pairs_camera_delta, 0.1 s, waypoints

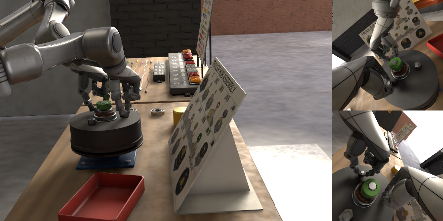R -117 0 1164, 5 96 29, 38 -29 88, 5, tips 16 36 134, 17 67 135, 7 48 68, -11 46 61. L -203 -12 1214, 4 96 29, -100 4 1, 5, tips 16 -36 134, 17 -66 135, 7 -48 69, -11 -46 61. Base. Camera 487, -4 -95 -30

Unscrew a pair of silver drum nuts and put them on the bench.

R: position x=+0 y=-1 z=-2 rotation rx=-0.8 ry=-25.9 rz=-7.8 grip=-5 thumb thumb_x=+1 thumb_y=+16 thumb_z=-5 index index_x=+3 index_y=-18 index_z=-7 middle middle_x=+0 middle_y=+0 middle_z=-1 ring ring_x=+0 ring_y=+1 ring_z=+0 | L: position x=+0 y=+0 z=+0 rotation rx=-0.4 ry=-25.8 rz=-8.1 grip=-5 thumb thumb_x=+1 thumb_y=-15 thumb_z=-5 index index_x=+3 index_y=+17 index_z=-6 middle middle_x=+0 middle_y=-1 middle_z=-1 ring ring_x=+0 ring_y=+0 ring_z=+0 | base forward=+0 left=+1 turn_left=+0.0
